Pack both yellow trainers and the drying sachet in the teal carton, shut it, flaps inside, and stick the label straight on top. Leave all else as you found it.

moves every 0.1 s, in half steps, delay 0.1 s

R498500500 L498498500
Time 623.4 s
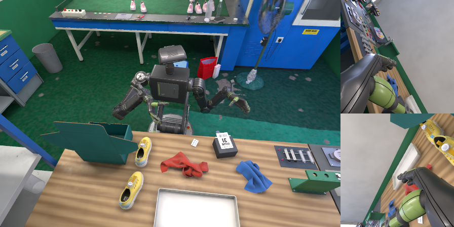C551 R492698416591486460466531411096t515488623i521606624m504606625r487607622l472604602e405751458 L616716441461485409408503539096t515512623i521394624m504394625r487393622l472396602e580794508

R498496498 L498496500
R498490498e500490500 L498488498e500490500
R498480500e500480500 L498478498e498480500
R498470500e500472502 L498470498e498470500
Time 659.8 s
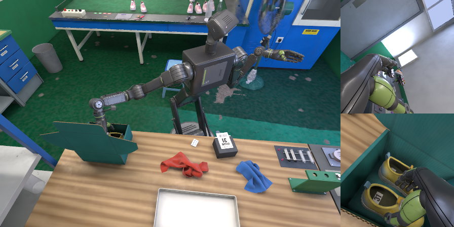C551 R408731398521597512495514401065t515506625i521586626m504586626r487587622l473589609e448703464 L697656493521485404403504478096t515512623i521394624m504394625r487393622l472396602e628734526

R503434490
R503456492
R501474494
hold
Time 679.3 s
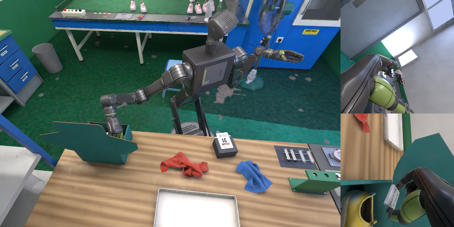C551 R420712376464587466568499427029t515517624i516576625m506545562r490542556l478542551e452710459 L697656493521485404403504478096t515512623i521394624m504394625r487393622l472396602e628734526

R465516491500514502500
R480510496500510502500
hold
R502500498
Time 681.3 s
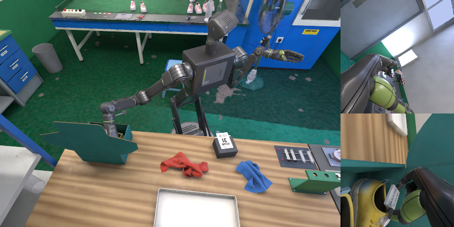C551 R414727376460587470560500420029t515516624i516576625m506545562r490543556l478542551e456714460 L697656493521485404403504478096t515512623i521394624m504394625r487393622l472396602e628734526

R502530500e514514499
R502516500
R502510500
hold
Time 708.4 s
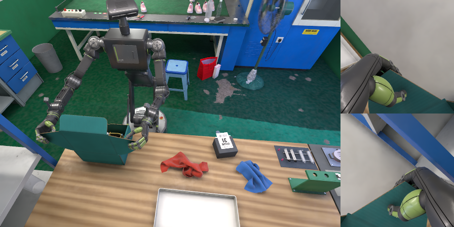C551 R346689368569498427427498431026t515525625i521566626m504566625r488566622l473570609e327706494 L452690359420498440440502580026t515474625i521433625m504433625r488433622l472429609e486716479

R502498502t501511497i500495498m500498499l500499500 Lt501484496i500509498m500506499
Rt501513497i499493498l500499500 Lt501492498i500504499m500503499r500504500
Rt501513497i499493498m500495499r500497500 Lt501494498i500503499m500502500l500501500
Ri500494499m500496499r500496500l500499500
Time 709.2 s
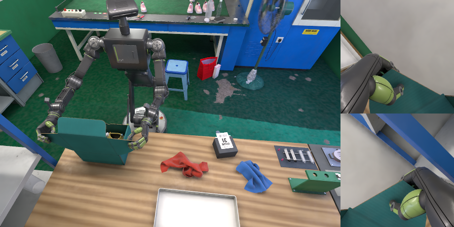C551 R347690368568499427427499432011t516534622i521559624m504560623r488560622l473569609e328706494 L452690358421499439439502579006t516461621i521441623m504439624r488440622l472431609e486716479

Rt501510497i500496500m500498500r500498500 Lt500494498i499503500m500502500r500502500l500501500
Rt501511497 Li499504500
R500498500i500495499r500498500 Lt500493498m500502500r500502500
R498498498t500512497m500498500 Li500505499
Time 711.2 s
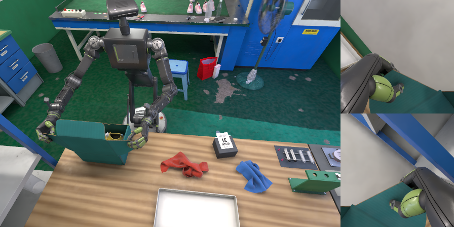C551 R346690368569499427427499431004t516535624i521554625m504553624r488552621l472569609e327705494 L453690359421499439439502579000t516459622i521443624m504445624r487446622l472432609e502709476

Re504500496 Le517484492
Re496492496
Lt498491497i499508498
Re496492496
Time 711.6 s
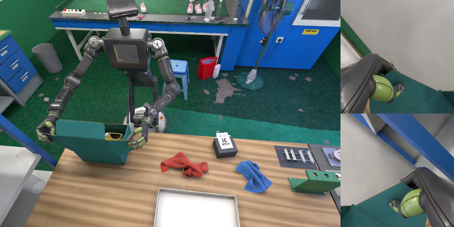C551 R347690368569499427427499431004t516535624i521554625m504553624r488552621l472569609e325704494 L453690358421498439439502579000t517458622i521443624m504445624r487446622l472432609e506706475

Re492488497 L500502502500500500500
hold
Re498494496 Lt498489496i500508497m500502500
R500498500 L498502502
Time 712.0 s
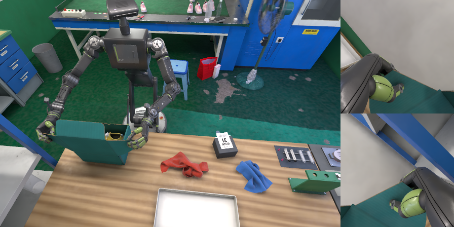C551 R347690368569499427427499431003t516535624i521554625m504553624r488552621l472569609e323701494 L453689359421498439439502579000t516459623i520444625m504445624r487447622l472432609e506706475

R502498502498506500500 L496502504500494500500
R504498504498514500500e528534501 L497502506500488500500
R507498507496522500500 L495500511498480502500
R509500511496530500500 L493500515496472502500
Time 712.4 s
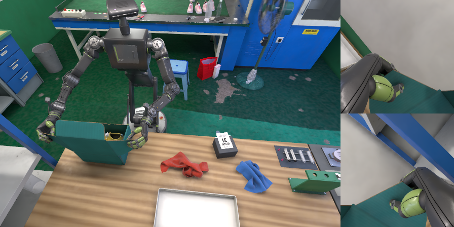C551 R347690368566498425425498434003t516535624i521554625m504553624r488552621l472569609e324703494 L452690359423498436436502577000t516459623i521444625m504445624r487447622l472432609e504708475

R510500515496536498500 L492498517496464502500e416548522
R512502517496540498500 L492498517496460504500e412538521
R512502517498542498500e624556496 L492496519496460504500
R514502517498542498500e612538495 L492494521498460504500
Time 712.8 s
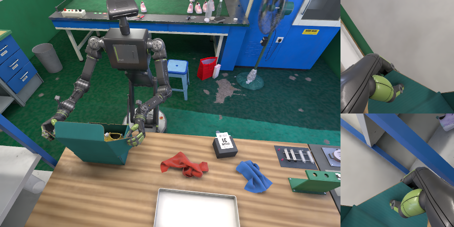C551 R349689370548496412412497452004t515535624i521554625m504553624r488552621l472569609e341717495 L451690362439496421421503561000t516460623i521444625m504446624r487447622l472432609e489717480

R516500521498540496500e592524495 L490492523500462504500
R520498524500536496500e570514497 L486492525500466504500e442502506
R525496528504530498500e546506499 L483490532502472502500e466496499
R529494529506524497500e526504499 L479490534504478502500e481494496
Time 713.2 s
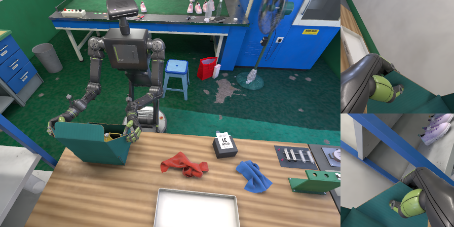C551 R352689374524495403403498476005t516534624i521554625m504553624r488552621l472569609e359723495 L448690366460496408408501540000t514461623i521445624m504446624r487447622l472432609e475720483

R535494531506514499500e508502501 L473490537506486501500t501487495r500501500e491494495
R539494530508506499500t500517494i500494498m500498500r500498500e496502502 L468490537508496499500e497496494
R541494530510500499500t500513495m500497499r500498499e490498501 L464492538510502499500i500508497m500503498r501503499e500496496
R545494528510498499500i499493497m500495498r501496498e486496499 L461496536512504499500e494498501
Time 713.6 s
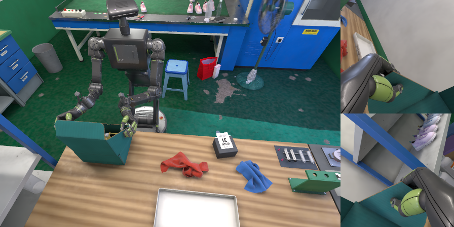C551 R358689380514501401401500486000t516540623i521554625m504554624r487554622l472569609e360724496 L443689373470500405405499530000t514459623i521445624m504445625r487446623l472432609e473720482

R547498528512496499500e483494496 L461498536514506499500e488500503
R543502528514494497500e481494496 L465502536514508499500e494500501
R537510531516492496500e478494500 L471508537514506501500e504500498
R531516533516494498500e478496502 L480516538516504500500t503487495i499506498e502502504
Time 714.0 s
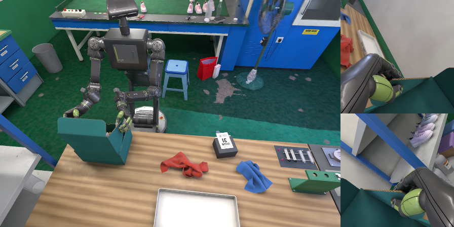C551 R367689385516510402401502484000t515539623i520553624m504554624r488553622l472569609e357723496 L435690380466510406406497534000t514459623i521446624m504445624r488445623l472432609e472720483

R524524538518496498500e485504510 L486522540518504498500
R516530541518496498500 L492528539518504498500
R512534539516498498500r500499499 L498532538516502500500
R510536537516498496500 L502534536516502500500e515510511
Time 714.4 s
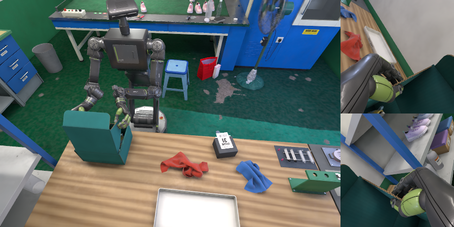C551 R372695393519521404402506481000t515539623i520554625m504554625r488552621l472569609e353724498 L431695388464522409407494536000t514460623i521445624m504445624r488446622l472432609e472722485

R507540533518498496500 L503538532516502498500e526504503
R503540530516498498500 L507538527514502499500e521506508
R501542526514498499500 L508540523514502499500t504486494m500503499r500502499l500501500e512512515
R498542522512500499500t500512496m501494497r500501500 L508538519512500499500e510512515
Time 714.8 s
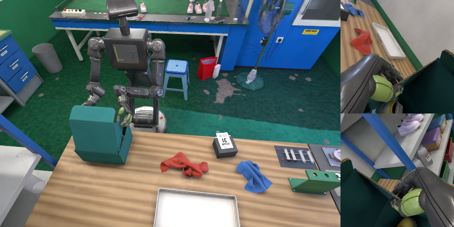C551 R373703400520531407402509482000t516539623i520555625m504554625r488552620l472569609e353727503 L432703396464531412407490535000t514460623i521445624m504445624r488447622l472432609e476724488

R496536519510500499500 L510534515510500499500
R495530515508498499500 L509528509
R495522511 L509518505504500502500
R497512506502500500500e507508511 L504510504
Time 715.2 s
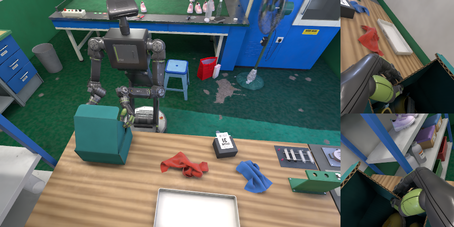C551 R372711404521538410402511482000t516539623i520554625m504554625r488553620l472569609e352729508 L433711399464537415407489535000t514460623i521445624m504445625r488446622l472433609e478727491

Re511506507 L502504504502500500500
R500502502 Lt505486495
hold
hold
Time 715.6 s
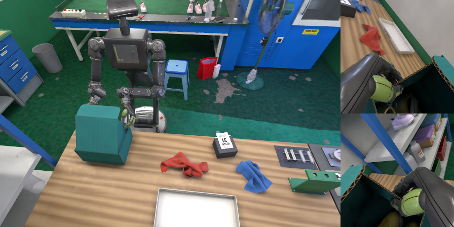C551 R372712405521538410402511482000t516539623i521554625m504554625r488553620l472569609e353730509 L434713400464539415407488534000t515460623i521446625m504445625r487446622l472433609e478727492

Rt499508497i500495499m500496498 Lt505485494i499507498m501504499l501501500
Rt500502499i500499499m500499499 Lt505484493i499508497m501504498
Rt500499500i500501500m500501500r500501500l500501500 Lt505483493m501505498
Rt500497500i500503500m500503500r500504500l500503500
Rl500499500
Rr500502500l500496500
Rt500494500i500507500m500509500r500508500l500499500
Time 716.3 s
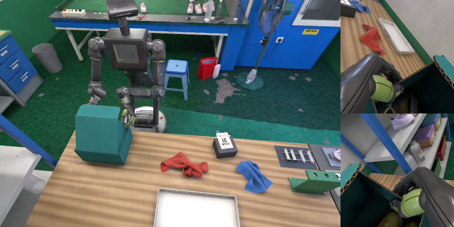C551 R372713405521539410402511482006t516536623i521557625m504557625r488556620l472569609e353730509 L434713400464538415407488534000t515460623i521446624m505445625r487446622l473434609e478727492

R501494506t500481501i499518500m500522500r500520501l501512500
R499490514t499471501i499536498m500530499r500527502l498524500
R499484526i500526500m500520501l500519500
R499476534500498502500i501513500m500512500r500514500
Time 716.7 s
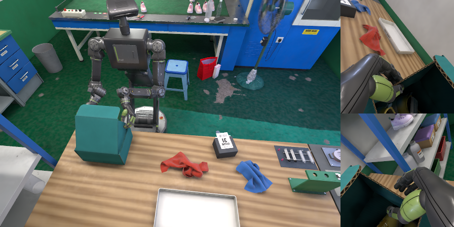C551 R372712407521539410402512482053t515515625i520584625m504582625r488579622l471586610e353730510 L434713400464538415407488534000t515460623i521446624m505445625r488446622l473434609e478727492

R496466537503492506500t500495500i501500501m500504501l502502499
R489456535503484512500m500502500l501501500
R483446528506474518500e438478498
R478440518508468523500e422464488
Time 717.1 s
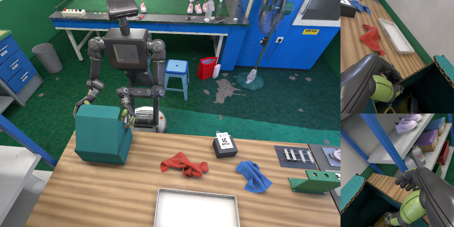C551 R370704414526542413404506474068t515506624i521589626m504589625r488588622l473590609e349730512 L434713400464538415407488534000t515460623i521446624m505445625r488446622l473434609e478727492

R477434512509462525500e420454482
R483436508509460527500e424448481
R488434505509462527500e429442477
R494434501509462525500
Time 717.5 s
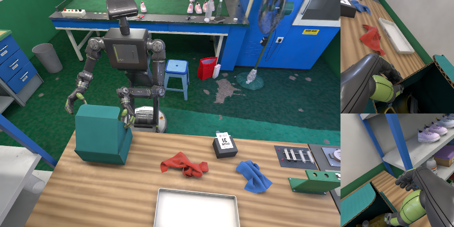C551 R366691417539554425415490448068t515506625i521588626m504589625r488588622l473591609e332721509 L434713400464539415407488534000t515460623i521446624m505445625r488446622l473434609e478727492

R504438496509464525500
R513444491509466525500
R526452483509466525500
R540460474509468525500
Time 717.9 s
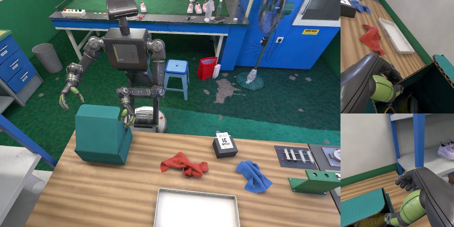C551 R367680416545566441435480427068t515506625i521588626m504589625r488588622l473591609e322708502 L434713400464539415407488534000t515460623i521446624m505445625r488446622l473434609e478727492

R553468467507468525500
R565474461507468525500
R574482457507470525500
R580486456507472525500
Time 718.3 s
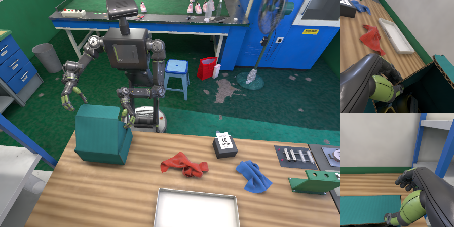C551 R379674408544578456459474413068t515506625i521588626m504589625r488588622l473591609e325698489 L434713400464539415407488534000t515460623i521446624m505445625r488446622l473434609e478727492

R580492458507472525500
R577496462507472525500
R566500471507472525500
R551506483506474523500 Lt505482492r500501500
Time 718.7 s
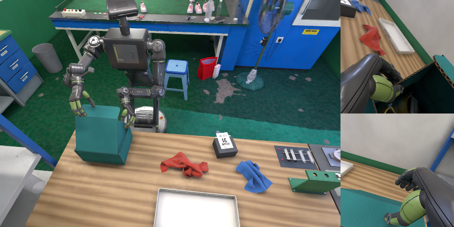C551 R395674399535588469484473405068t515506625i521588626m504589625r488588622l473591609e336688477 L434713400464539415407488534000t515460623i521446624m505445625r488446622l473434609e478727492

R530512495506480518500
R514520503505486512500
R507526505
R503532506502498502500r500498500l500498501 Lt504482493r500503499
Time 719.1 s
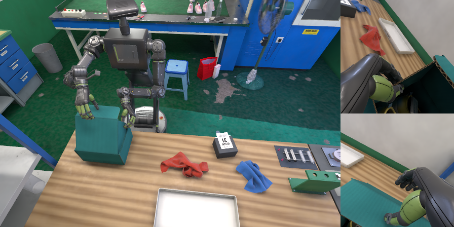C551 R401677398528594478501477403068t515506625i521588626m504589625r488588622l473591609e340684473 L434713400464539415407488534000t516460623i521446624m505445625r487445623l473434609e478727492

R500534504504500500500t500506500i500498500m500498500
R500538500504500500500t501512500i500494500m500496500r500495500l500495500
R500536496504500500500t501518499i500491500m500494500l500495500
R499534492504500500500t501515499i500492500m500495500r500495500l500495500e498508504
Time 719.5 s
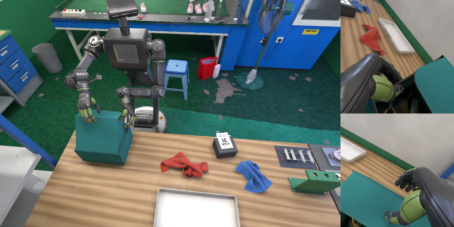C551 R401685399528594481501479402059t515511625i521584626m504586625r488585622l473586610e340688474 L434713400464539415407488534000t515459623i520446624m505445625r487446623l473434609e478727492

R501528490500500500500t501518497i500491499m500493499r500494500l499496499
R501524490496502500500t501518497i500490499m500491499
R501520492492502501500t501510498i500495499m500495499r500494500l499497498
R499520492488500501500t500497501i500500501m500501501r500494500l500502499
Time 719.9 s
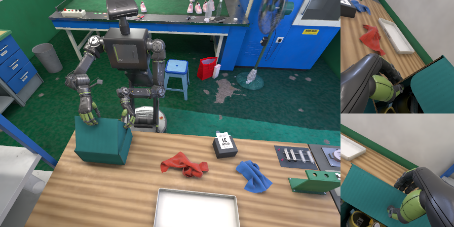C551 R401690397528594480501479402039t515522624i521575625m504577624r488579622l473579610e340690475 L434713400464539415407488534000t515459623i520446624m505445625r487446623l473434609e478727492

R499520492486500501500t500503500i500498500m500501501l500496499
R499518494484500502500r500499500
R499514494484500502500t499506499
R500512496486500501500
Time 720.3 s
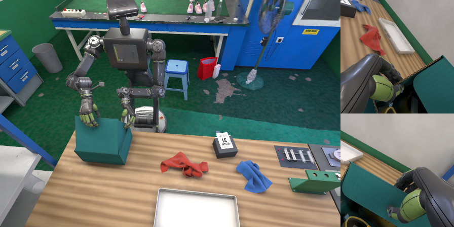C551 R401693395527592470502468405040t516522624i521575625m504578625r488575622l472575609e338694478 L434713400464539415407488534000t515459623i520446624m505445625r487446623l473434609e478727492

R500508496490502501500r500498499
R500506498t498502500
R500506498498500500500
hold
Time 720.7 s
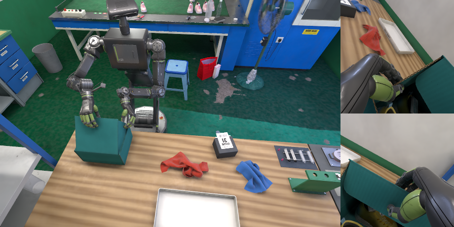C551 R401694394527590465502463407038t516523624i521575625m504578625r488574621l472575609e337696480 L434713400464539415407488534000t515459623i520446624m505445625r487446623l473434609e478727492

Rr500501500
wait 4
L500498500
hold
Rt498505500i500496500m500498500l500498500
L500498502
Rt498505499
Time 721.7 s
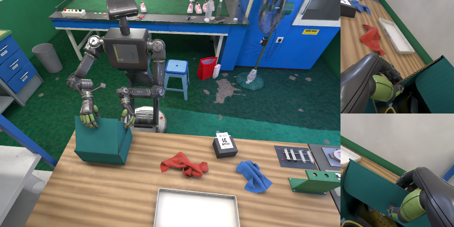C551 R400694394527590465502463407039t516522624i521575625m504577625r488575621l472574609e337697480 L434713400464539415407488534000t515459623i520446624m505445625r487446623l473434609e478727492

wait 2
Lt503488495i500505498m500504498r500502499
Lt501497499i500501500m500501500r500501500
Rt498503500i500497500 Lt500502500i500498500m500498500r500498500l500498500
Rt498502500 Lt500503500i500497500m500497500r500497500l500497500
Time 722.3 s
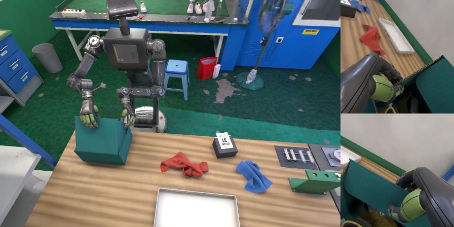C551 R401694394527590464502463407037t516523624i521574625m504576625r488575621l472573609e337697480 L434713400464539415407488534001t515461623i521445625m504445625r487445623l473434609e478727492

Rt498501500i500498500 Lr500497500l500501500
Rt498501500m500501500 Ll500504500
Rt498500500i500499500 L500498502t500508500i500492500m500492500r499486501l500499500
L501496506t500512501i500489501m500489500r501490499l500495500
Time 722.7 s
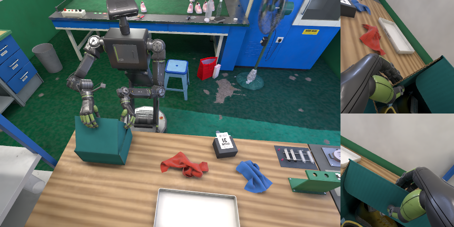C551 R400694394527590464502463407038t515522624i521574626m504576625r488575621l472573609e337697480 L434713400464539415407488535006t515463623i521442625m504442625r487442623l472435609e478727492

L503492512r501492498l500494500
Rt499503500 L506486523r501497498
R498502502498500502500t499505499i500498499m500499499 L513482533t500503500i500498500
R501506506496500502500m500499500 L526478538502502498500
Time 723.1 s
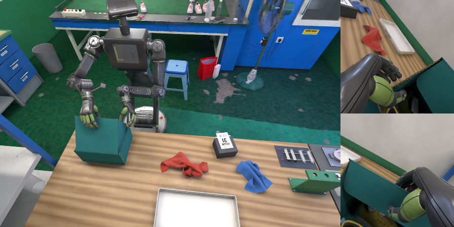C551 R400694394527590465502463407040t515521624i521575626m504577625r488575621l472573609e337697480 L434711403464539415407488535028t515474624i521432626m504431625r488431621l472429609e479728493

R501512512490502501500i500497500 L542478538504502496500e535506509
R500522520482502502500t499505499i500495500 L565480532503504494500e555504509
R501534526476500502500 L585484522505506489500e574500513
R501544530470500503500i499494499m500498499l500499500 L600490512505506485500e588494515
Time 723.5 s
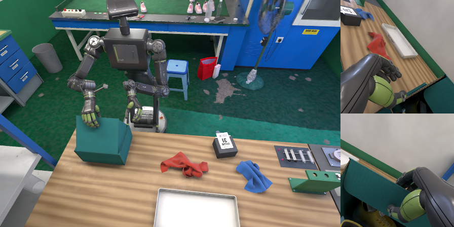C551 R401697396525586456502454411038t516523624i522575626m504577625r488575621l472573609e336701483 L445707410463542417407491537030t515475624i521431625m504431625r488430621l472429609e486729496

R501550532466500503500 L609494507504508483500e598486520
R503554530466500503500 L613498503504508483500e607480530
R501552528466500503500t499503500i500497500m500499500 L613498501504508481500e608470536
R500550524470500503500t500501500i500499500m500500501 L612504499502508480500e607464546
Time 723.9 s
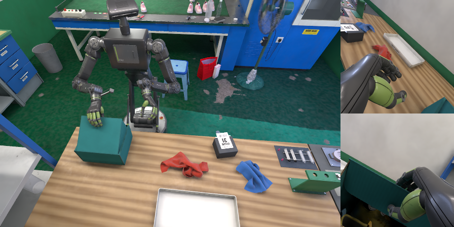C551 R401707402524573436503434425037t515523624i521574625m504576625r488575621l472572609e333713496 L469706412464549421409501542030t515475624i521431625m504431625r488430621l472429609e507727501

R500546522480500502500t500499500i500502500m500502500r500502500l500502500 L612508499500508478500e606456556
R500532518494500503500t500497500i500504500m500504500r500504500l500504500 L613510501500508476500e603448562
R497516514508500499500t500501500i501500500m500501500r500501500l500502500 L611512501498508476500e595438565
R497502512522500498500t500499500i500501500m500501500r500501500l500503500 L611516501495508474500e585434568
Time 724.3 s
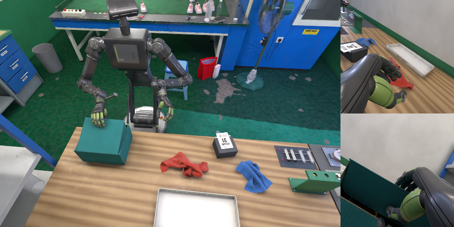C551 R401714406523566429504426433046t516519624i521579626m504580625r488578621l472575609e335722508 L494708412467555423414516548030t515475624i521431625m504431625r488430621l472429609e531717513

R497496514532500497500t499491500i500507500m500507500r500508500l500512500 L611516503495506470500e573430565
R498496518534498497500t499488500i499509500m500510500r500511500l500514500 L607518506495506468500e556434559
R498502520532498497500t499489499i499508499m500509499r500509500l500510500 L607520506495504466500e544442554
R498512520526500499500t499493499i500503499m500507499r500506500l501504500 L607524504494504464500
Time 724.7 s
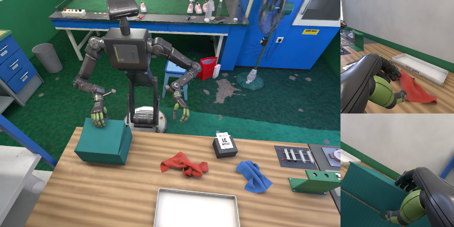C551 R401715409525580445503443418065t515509625i521587626m504589625r488588621l472587609e331717503 L518712412476559423422536552030t515475624i521431625m504431625r488430621l472429609e547702527

R500522520518500500500t500498500 L607524504496504462500
R502530518508500499500t500501500i500499500m500501500 L605524506496502462500e507484533
R502536518m500498501r500498500 L605524510498502458500e501496530
R499534514i499498501r500497500 L606524514500502456500e495508527
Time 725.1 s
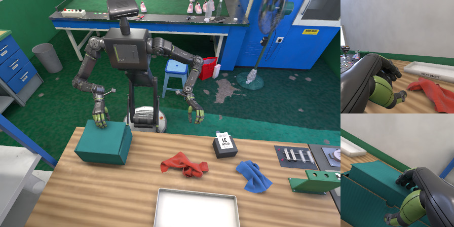C551 R402721413525585454503452412072t515505624i521590625m504595625r488593621l473590609e330715502 L543717412491561422437557552030t515475624i521431625m504431625r488430621l472429609e551695536

R499530510498500500500m500496500r500496500 L604522516502502456500e490516523
R499524506496500500500i500498500m500495500r500496500 L602520520504502455500e486524519
R498520502m500495500r500496500 L598518520506502455500e479536516
R498512502m500495500r500496500 L589516521506502457500e469550509
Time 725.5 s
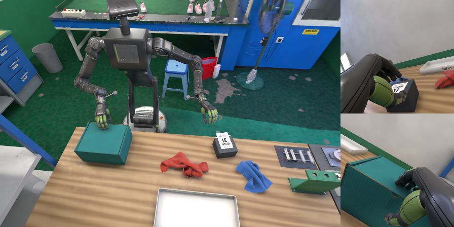C551 R402727415525584453504450413069t515506624i521587625m504593625r488591621l473589609e331718506 L567722416510563423461573555030t515475624i521431625m504431625r488430621l472429609e550697541

R498508502r500496501 L572512519505502465500
Rm499495500 L547508511504502476500
Rm499494500 L527504507503500486500
Rr499495501 L510500503
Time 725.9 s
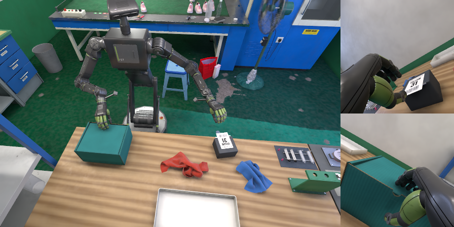C551 R402727415525584451504449414068t515506624i521587625m504592625r488591622l473589609e331719507 L582725420523562425479578559030t515475624i521431625m504431625r488430621l472429609e542709542

Rm500494500 L502498500500500498500
Rm500494500 L498496500
Rm500494500r500495500
R498506502m500493500 L496498500t500499500i500501500r500502500l500501500
R498500502r500494500 L498506496t501493499i500504499m500502500
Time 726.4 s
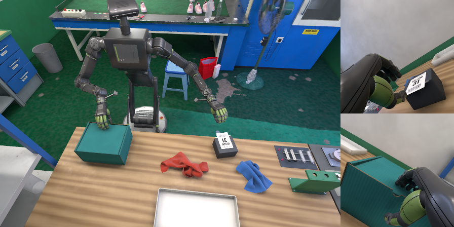C551 R402727415525584451504449414068t515506624i521587625m504591625r487590622l473589609e331719507 L583725420524562426480578559030t515475624i521431625m504431625r488430621l472429609e540711541

R498492502 L501516490t500498500i500501500m499500500
R498474504e495488486 L506526481498498498500t501492498i500504499m500502499
R498456502500500500500t500509501i500491501m500491500r500492500l500493500e492482479 L508536475t500501500i500499500m500501500
R495440494500496500500t500513500i500487500m500487500r500488500l500489500 L507536469500500498500t500495499i500503500m500502500
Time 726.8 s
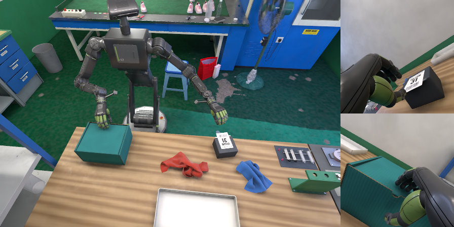C551 R402725415525584453504450413065t515506624i521587625m504585625r487585622l473589609e330718506 L584729418525562425480579558024t515471624i521433625m504432625r488432621l472429609e535717536

R491436487502492502500t500512500i500488500m500488500r500488500l500490500 L509530465t500491498i500505499m500503500
R481442474505484506500t500510500i500493500m500493500r500494500l499490500 L510516463t499504501i500499500m500500501
R472454461507474509500t500502500i500495500m500495500r500495500l500496500 L511506467i500497501
R463466449509466511500t500502500i500496500l500497500 L507500473m500498500
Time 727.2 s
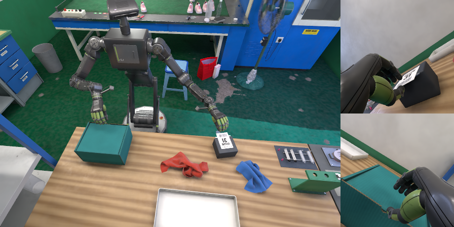C551 R400713412526586456511452413039t515519624i521574625m504573625r487573622l473577610e327710499 L586737410525562425480579558014t515465622i521437624m504434625r488432621l472430609e527723522

R458476444509460511500t500503500i500497500l500498500 L504498481
R458482446505460510500t500505499i500497499 L503496490
R459486448501462508500t500501500i500499500l500499500 L502496496t501495500i500506500m500505500r500504500l500505500
R463492451499466506500t500504500i500497500m500498500l500499500 L500496500m500504500
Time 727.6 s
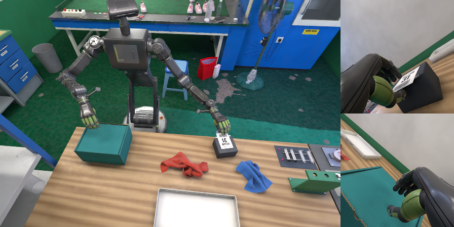C551 R392708400529591469538459417031t515523624i521569625m504570625r487570622l472573610e319693491 L588737405525562426480579558026t514473624i521433626m504433625r488432621l472430609e526722515

R465494453497466506500t500499500i500501500m500499500 Li500506499m500505500r500504500l501505500
R466496457495466507500t500501500i500501500m500501500 Lt500497500i500506499m500505500r500504500l501505500
R468496459492466505500t500499500m500501500 Lt500497500i500505500r500504500l500505500
R470498463492468505500 Lt500497500m500505500r500504500l500505500
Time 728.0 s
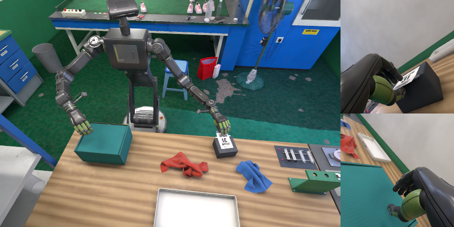C551 R385707390531592475560460431029t515524624i521569625m504569625r487570622l472572610e323687485 L588737405525562426480579558014t515468624i521440625m504438625r488437621l473436609e526721515

R475498468492472505500 Lt500497500i500504500m500505500r500504500l500505500
R482498480494480503500 Lt500497500i500505500m500505500r500504500l500505500
R487498489496488502500 Lt500496500i500505500m500505500r500504500l500505500
Lt500496500i500504500m500505500r500504500l500505500
